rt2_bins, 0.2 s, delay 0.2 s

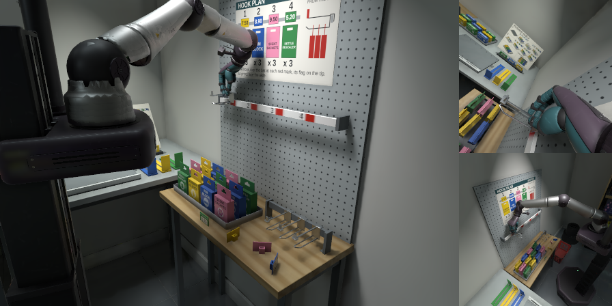R 530 543 455, 0 5 -100, -26 96 5, 0, tips 15 39 125, 24 53 125, 6 54 125, -10 43 56, -22 42 51. Base. Camera 84 -668 606, 34 89 -31, 93 -36 0

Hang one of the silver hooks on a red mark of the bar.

0 128 128 120 128 128 128 255 128 128 128 128 128 128 128 128 128 128 128 128 128 128 128 128 128 128
